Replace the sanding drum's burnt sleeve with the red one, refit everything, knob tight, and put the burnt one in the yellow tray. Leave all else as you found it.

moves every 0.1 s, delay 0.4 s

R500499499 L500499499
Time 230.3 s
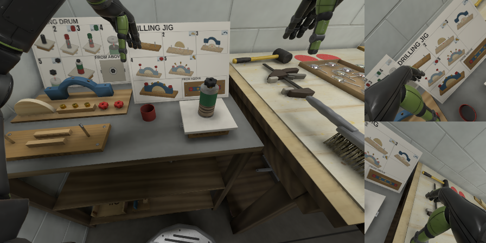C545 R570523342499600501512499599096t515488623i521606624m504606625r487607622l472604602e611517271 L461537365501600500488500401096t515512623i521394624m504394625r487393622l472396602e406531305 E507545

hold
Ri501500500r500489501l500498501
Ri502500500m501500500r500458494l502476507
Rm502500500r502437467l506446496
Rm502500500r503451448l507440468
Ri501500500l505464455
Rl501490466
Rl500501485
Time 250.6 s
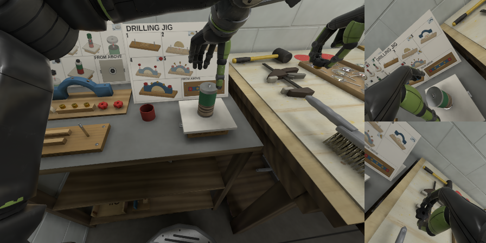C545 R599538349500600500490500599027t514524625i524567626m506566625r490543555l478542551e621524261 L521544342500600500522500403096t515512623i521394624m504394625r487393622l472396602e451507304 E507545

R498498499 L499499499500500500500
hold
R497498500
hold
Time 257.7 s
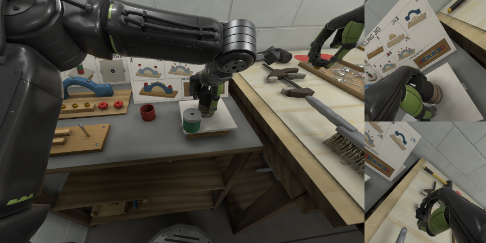C545 R598538349500600500490500599027t514524624i524567626m507566625r490543555l478542550e621524261 L521568340500600500523500403069t515495624i521411626m504411626r488411622l472410609e450512308 E507545

hold
Lt500489500i500510500m500512500r500512500l500510499
Lt500490500i500507500r500505500l500504500
Lt500500499i500502499m500501499r500505500l500503500
Lt500495499i500504499m500502499
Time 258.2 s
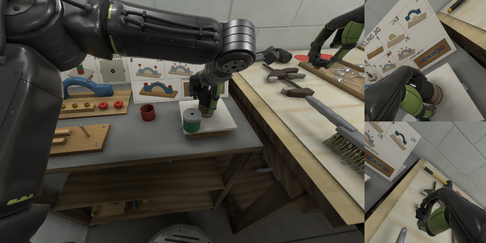C545 R598538349500600500490500599027t514524624i524567626m507566625r490543555l478542550e621524261 L521568341500600500523500403051t515486625i521420626m504421626r488420622l472420609e450512308 E507545

Lt501489498i500507499m500504498
Lt501487498
L499493498t501486498i500509499m501506499r500502500l500502500
L499482499i500510499
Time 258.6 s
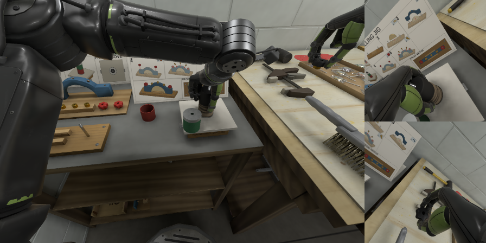C545 R598538349500600500490500599027t514524624i524567626m507566625r490543555l478542550e621524261 L521568341500600500523500403048t515485624i521421625m504423626r488427622l472425609e450512308 E507545

L499473499500503500500
L499471499500509500500m500506499
L499472499500514500500
L499473499500515500500
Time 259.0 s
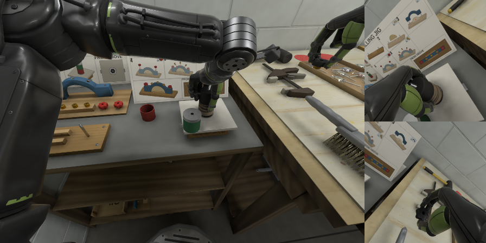C545 R598538349500600500490500599027t514524624i524567626m507566625r490543555l478542550e621524261 L521565340500600500523500403045t515483624i521422625m504423625r488429622l472427609e450511307 E507545

Rt503515496 L499474499500515500500e488494495
L499474499500516500500
L498474498500516500500
L498474499500516499500
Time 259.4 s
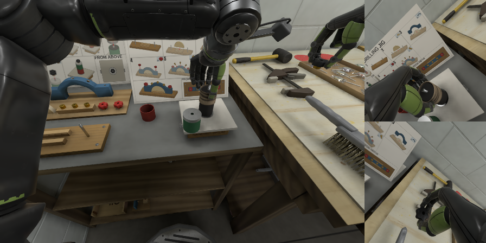C545 R598538349500600500490500599027t514524624i524567626m507566625r490543555l478542550e621524261 L521553340500600500506500400045t515483624i522422626m504423626r488429622l472427609e446509305 E507545

L501476498500515499500
L505482495500515500500
L511489491500515500500
L515495487500515500500
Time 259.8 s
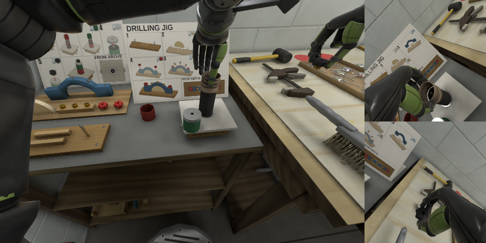C545 R598538349500600500490500599027t515524624i524567626m507565625r490543555l478542550e621524261 L521542340500600500482500402045t515483624i522422626m504424626r488429622l472427609e440507304 E507545

L518499484500516500500
L519499483500516500500
L519499484500515500500e509501502
L518500484500515499500e508502502
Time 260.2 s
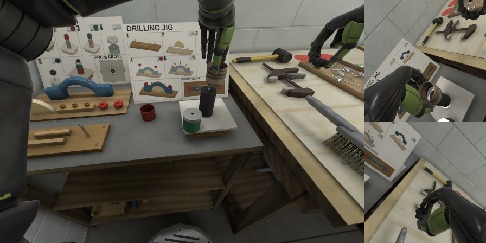C545 R598538349500600500490500599027t515524624i524567626m507565625r490543555l478542550e621524261 L525537337500600500460500408045t515483624i522422626m504424626r488429622l472427609e441508305 E507545

L515507486500513499500
L511519489500510500500
L506530493500506500500
L502538497
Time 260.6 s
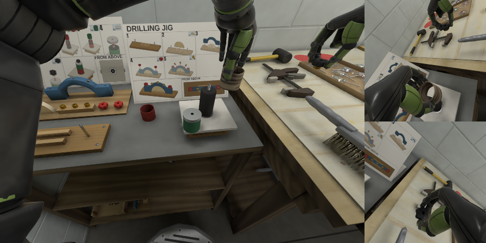C545 R598538349500600500490500599027t515524624i524567626m507565625r490543555l478542550e621524261 L534537330500600500440500420045t515483624i522422626m504424626r488429622l472427609e444509306 E507545

L499541499e496515509
L498542499e496515508
L499536498e498514507
L499526498e499511505
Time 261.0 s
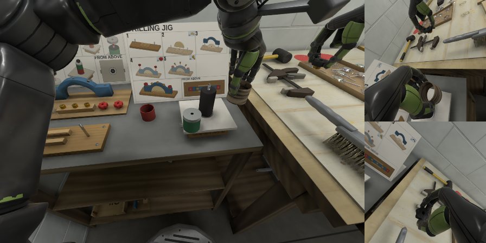C545 R598538349500600500490500599027t515524624i524567626m507565625r490543555l478542550e621524261 L537549328500600500432500427045t515483624i522422626m504424626r488429622l472427609e445515309 E507545

L499517499
L498513499
Rt501515497 L499507499
L499502499
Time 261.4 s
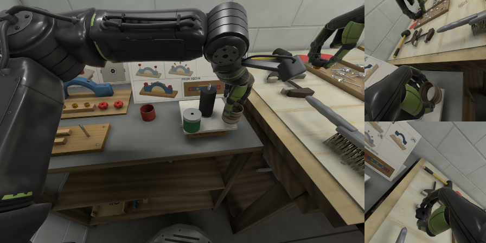C545 R598538349500600500490500599027t515524624i524567626m507565625r490543555l478542550e621524261 L538565328500600500432500426045t515483624i522422626m504424626r488429622l472427609e444520312 E507545

L499500499500501500500
hold
hold
L499499499t501493499i499505499m500503499
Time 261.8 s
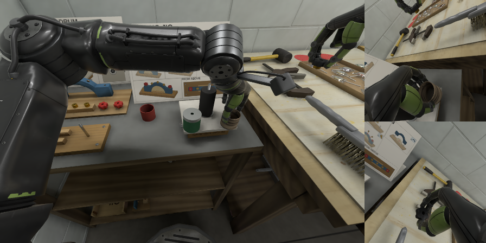C545 R598538349500600500490500599027t515524624i524567625m507565625r490543555l478542550e621524261 L538569328500600500433500426045t515483624i522422626m504424626r488429622l472427609e443522313 E507545

L499498499t499500500i500500501m500500501
L499497499t500502500i500498500m500498500r500498500l500498500
L499494499t500504500i500496500m500496500r500495500l500495500
L499484499t500510500i500490499m500489499r500484500l500486500
L499473500500499500500t500521500i500479500m500479500r500479501l499476496
L497464502500496500500t500522499i500477498m500475499r500472499l500476493
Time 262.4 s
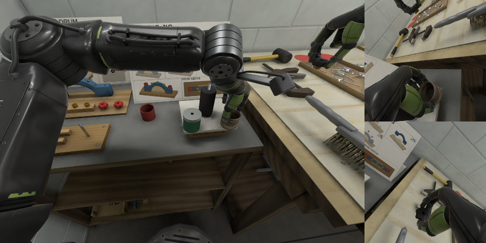C545 R598538349500600500490500599027t515524624i524567625m507565625r490543555l478542550e621524261 L537569328500600500432500427048t515485624i521421626m504423626r488429622l472427609e443522313 E507545

L495461503500492500500t500516498m500483499r500480499e503479489
L492463504500488500500i500496499
L489468506500485500500i500497499l500498499
L482477508500484500500
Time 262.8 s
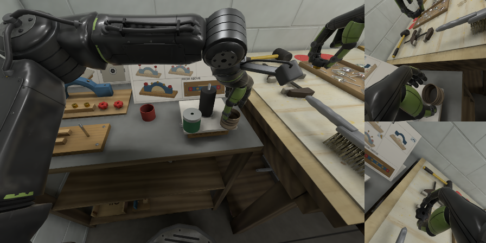C545 R598538349500600500490500599027t515524624i524567625m507565625r490543555l478542550e621524261 L537561328500600500433500426082t515501625i521402626m504406626r487409623l471406607e444518311 E507545

L475486509501483500500
L468493510501483500500
L465497510500483500500
L464499510500484500500e481495494
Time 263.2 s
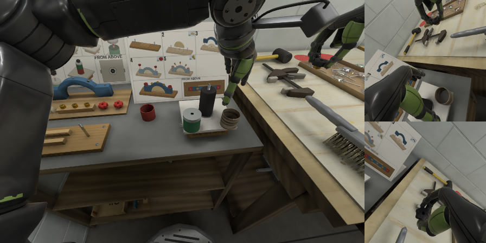C545 R598538349500600500490500599027t515524624i524567625m507565625r490543555l478542550e621524262 L534546330500600500448500415096t515512623i521395624m504394625r487394622l472396602e444510307 E507545

L465499510500484500500e481495493
L465499510500483500500e483497494
L465500510500483500500e484499495
L465502510500484500500e484500496
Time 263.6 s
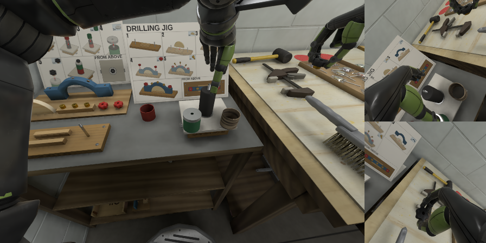C545 R598538349500600500490500599027t515524624i524567625m507565625r490543555l478542550e621524261 L521544335500600500471500404096t515512623i521394624m504394625r487393622l472396602e436508304 E507545

L466504510500484500500
L468507509500483501500
L469510508500483501500
Rt503516496 L470513508500484500500
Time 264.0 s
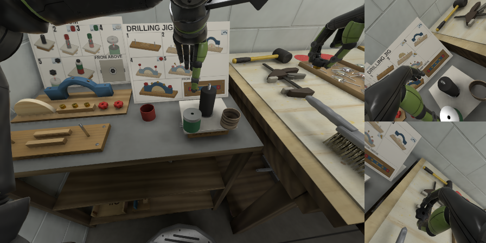C545 R598538349500600500490500599027t515524624i524567625m507565625r490543555l478542550e621524261 L506544339501600500496500400096t515512623i521394624m504394625r487393622l472396602e428507302 E507545

L471515508500484500500
L472519507500483500500e491504499
L473521507500483500500
L474523506500484501500
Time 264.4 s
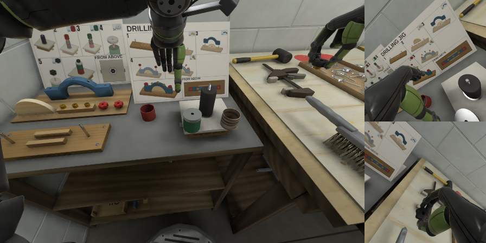C545 R598538349500600500490500599027t515524624i524567625m507565625r490543555l478542550e621524261 L493548344500600500520500402096t515512623i521394624m504394625r487393622l472396602e422509301 E507545

L474524506500484501500
L475525506500483500500
Rt501515496m500495498 L476524505501484500500
L480519504501488500500
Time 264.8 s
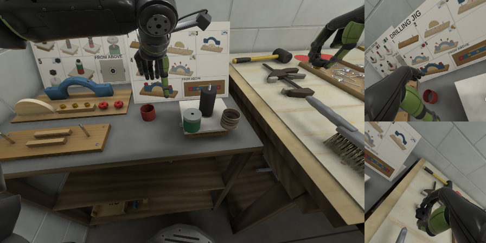C545 R598538349500600500490500599027t515524624i524567625m507565625r490543555l478542550e621524261 L481557347500600500544500410096t515512623i521394624m504394625r487393622l472396602e418512301 E507545

L485513503500491500500
L492506501
L497501500500498500500
hold
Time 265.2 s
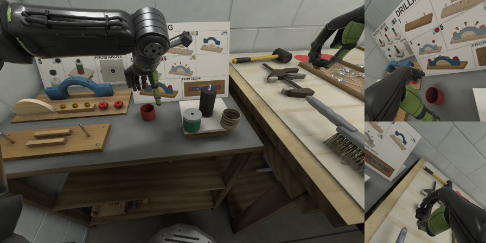C545 R598538349500600500490500599027t515524624i524567625m507565625r490543555l478542550e621524261 L471568350500600500564500423096t515512623i521394624m504394625r487393622l472396602e415517303 E507545

hold
hold
hold
hold
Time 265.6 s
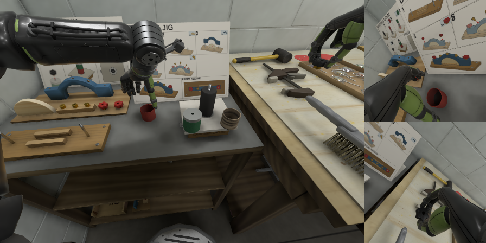C545 R598538349500600500490500599027t515524624i524567625m507565625r490543555l478542550e621524261 L468570351500600500569500428096t515512623i521394624m504394625r487393622l472396602e415518303 E507545

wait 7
L499511496t500494501i500505501m500505500r500503500l500502501
L499523494t500482501i500516501m500513500r500512500l501509505e499506503
L499527495t500483501m500513500
L499522497t500486501i500511500m500513501r500511500l500506503
L499513498t500486500i500512500m500512500r500511500l500508503
Lt500486500i500512500m500512500r500511500l500509502
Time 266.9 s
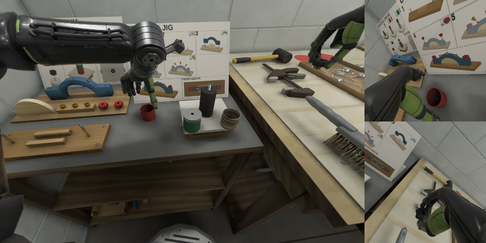C545 R598538349500600500490500599027t515524624i524567625m507565625r490543555l478542550e621524261 L468574350500600500569500428095t515508624i521398625m504397625r488396622l472397603e414519304 E507545

Lt500487500i500512500m500512500r500511500l500511502
Rt503515497 Lt500496500m500512500r500512500l500513500
Lt500500499i500502500m500499500r500507500l500508500
L499498499t501493498i499503499
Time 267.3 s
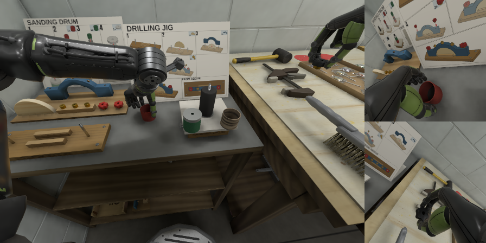C545 R598538349500600500490500599027t515524624i524567625m507565625r490543555l478542550e621524261 L468582349500600500569500428056t515487625i521417626m504415625r488412622l472409608e414522305 E507545

L499495499t501486498i499505499m500497499
L499489499i500507499m500501499
L499482500t501487499i500511499m500504500r500502500l500502500
L501472499t501488498i500512499r500503500l500503500
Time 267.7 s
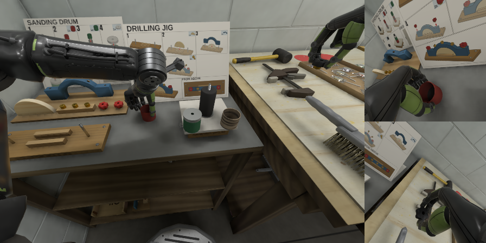C545 R598538349500600500490500599027t516524624i524567625m507565625r490543555l478542550e621524261 L468582349500600500569500428048t515485624i521421626m504422625r488424622l472422609e414521305 E507545

L505463498500501500500m500504500
L515461497500505500500t501487498e512481494
L524465496500508500500
L530468494500510500500
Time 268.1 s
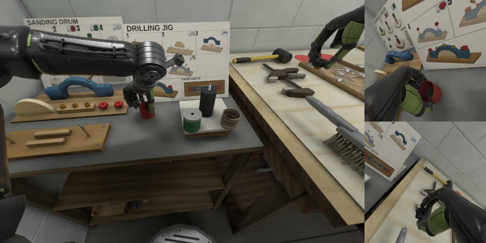C545 R598538349500600500490500599027t516524624i524567625m507565625r490543555l478542550e621524261 L468576349500600500569500428045t515481624i521420625m504421625r488425622l472423609e414519304 E507545

Rt501516496 L533471493500511500500
L534472494500511500500
L534472494500510500500
L534472493500510500500e526486497
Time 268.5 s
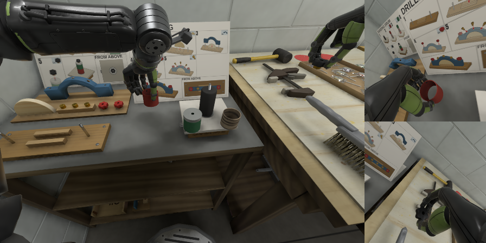C545 R598538349500600500490500599027t516524624i524567625m507565625r490543555l478542550e621524261 L476561348500600500563500422044t514481624i522420626m504424625r488427622l472425609e421511302 E507545

L534472493500511500500
L534472493501511499500
L535475493501510499500
L538482493500511500500t503488498
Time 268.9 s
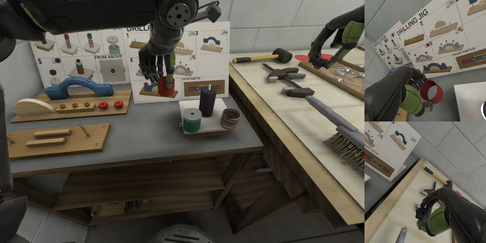C545 R598538349500600500490500599027t515524624i524567625m507565625r490543555l478542550e621524261 L491549345500600500550500413043t514481624i522420626m504424625r488427622l472425609e431506302 E507545

L539491493500511500500
L534502494500509499500e525500500
L526510494501506499500
L513516496501504500500
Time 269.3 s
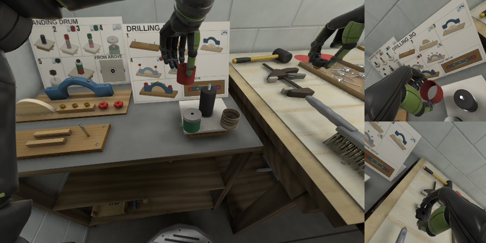C545 R598538349500600500490500599027t515524624i524567625m507565625r490543555l478542550e621524261 L507538343500600500535500406043t514481624i522420626m504424625r488427622l472425609e443502301 E507545

L503517498
L498511499500500499500
hold
L499499499
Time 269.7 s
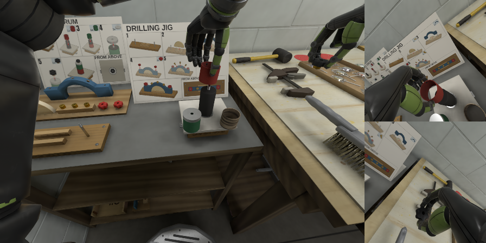C545 R598538349500600500490500599027t515524624i524567625m507565625r490543555l478542550e621524262 L520540340500600500523500403044t516481624i522420626m504424625r488427622l472425609e451503301 E507545

hold
L499499499
L497501499
L494504498
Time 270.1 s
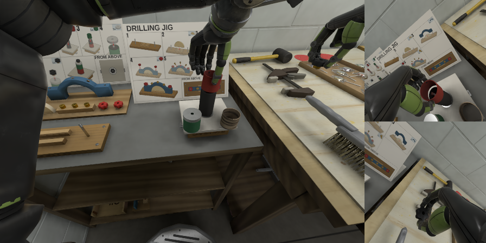C545 R598538349500600500490500599027t515524624i524567625m507565625r490543555l478542550e621524261 L521544340500600500523500403044t516481624i522420626m504424625r488427622l472425609e451504302 E507545

L495508498
L497511499
L499518499
L499524499
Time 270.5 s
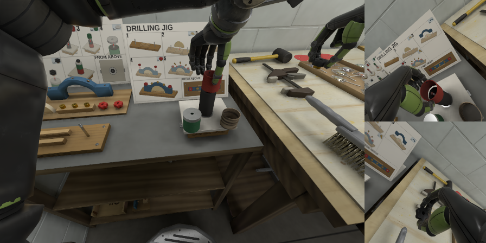C545 R598538349500600500490500599027t515524624i524567625m507565625r490543555l478542550e621524261 L520545340500600500523500403044t516481624i522420626m504424625r488427622l472425609e449505303 E507545

L499530499e500509507
L499533499e500510507
L499530499e501510507
L500523499e501509506
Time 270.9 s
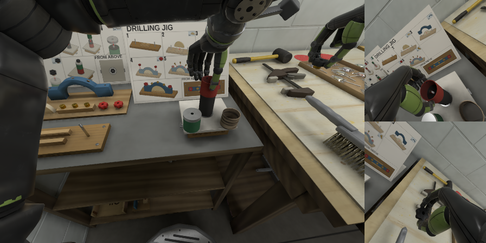C545 R598538349500600500490500599027t515524624i524567625m507565625r490543555l478542550e621524262 L519551340500600500523500403044t516481624i522420626m504424625r488427622l472425609e448508305 E507545

L499515499e501506504
L499510499
L499505499
hold
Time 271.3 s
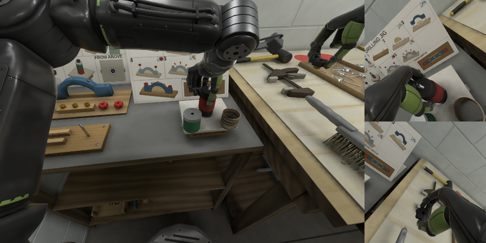C545 R598538349500600500490500599027t515524624i524567625m507565625r490543555l478542550e621524261 L519565340500600501523501403044t515481624i521420626m504424625r488427622l472425609e449512308 E507545

hold
Lt501491499i499509499
L499501499t500497500i500503500
L499500499t500501500i500499500m500499500r500499500l500499500
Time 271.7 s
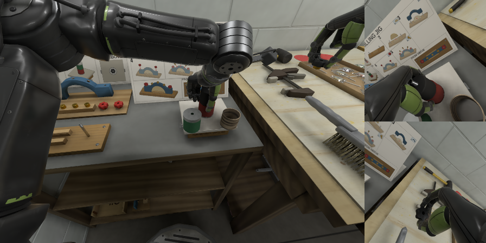C544 R598538349500600500490500599027t515524624i524567625m507565625r490543555l478542550e621524262 L519568340500600501523501403043t515481624i521420626m504424625r488427622l472425609e449513308 E507545

L499497499t500503500i500497500m500496500r500496500l500496500
L499488499t501505500i500495500m500494500r500494500l500494500
L499477499t501518499i500483499m500484500r500481500l500482498
L499467499t500527499i500479499m500475500r500477500l500475494
Rt503515497m499495499 L498461498t500523498i500485499m500478500r500475499l500480493
L494463492i500494499
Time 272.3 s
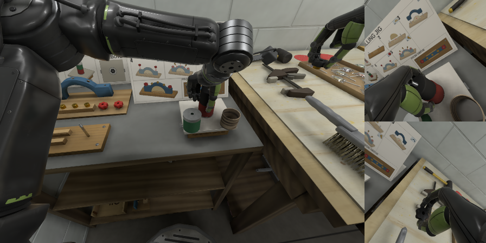C545 R598538349500600500490500599027t515524624i524567625m507565625r490543555l478542550e621524261 L519566340500600500523500403051t515484624i521417626m503421625r488423622l472421609e448512308 E507545

L488470485t500504499i500497499e491484488
L481482476t500501500
L477494469
L478507470
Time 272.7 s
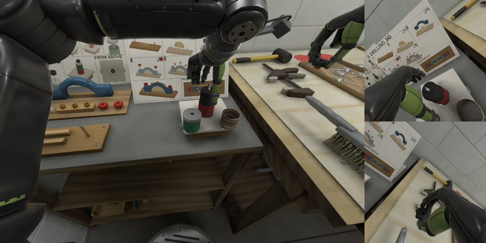C545 R598538349500600500490500599027t515524625i524567625m506565626r490543555l478542550e621524261 L519552339500600500523500403096t515511623i521396625m503395625r487395622l472396602e448507304 E507545

L482516477499500500500
Rt501516496 L489520487
L496518495
L499511498
